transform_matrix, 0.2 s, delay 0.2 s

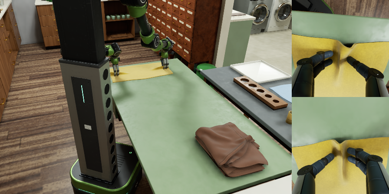R 665 -253 818, -1 -2 -100, -80 -60 2, 32, tips 0 -24 144, 12 25 146, -12 25 145. L 414 81 818, -1 -1 -100, 80 60 -2, 34, tips 0 24 144, 12 -26 145, -12 -26 146. Base. Camera -1207 -729 1687, 81 28 -52, 32 -95 0
right matrix: 0.602 -0.798 -0.010 0.665 -0.799 -0.602 -0.017 -0.253 0.007 0.018 -1.000 0.818; gripper: 0.032; thumb: 0.000 -0.024 0.144; index: 0.012 0.025 0.146; middle: -0.012 0.025 0.145
left matrix: -0.599 0.801 -0.010 0.414 0.801 0.599 -0.014 0.081 -0.005 -0.016 -1.000 0.818; gripper: 0.034; thumb: 0.000 0.024 0.144; index: 0.012 -0.026 0.145; middle: -0.012 -0.026 0.146
base: 0.000 0.000 0.000

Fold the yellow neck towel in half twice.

right matrix: 0.603 -0.798 -0.011 0.665 -0.798 -0.603 -0.017 -0.252 0.007 0.019 -1.000 0.815; gripper: 0.038; thumb: 0.000 -0.029 0.145; index: 0.012 0.028 0.146; middle: -0.012 0.029 0.146
left matrix: -0.599 0.801 -0.011 0.415 0.801 0.599 -0.011 0.081 -0.003 -0.016 -1.000 0.815; gripper: 0.039; thumb: 0.000 0.029 0.145; index: 0.012 -0.029 0.146; middle: -0.012 -0.029 0.146
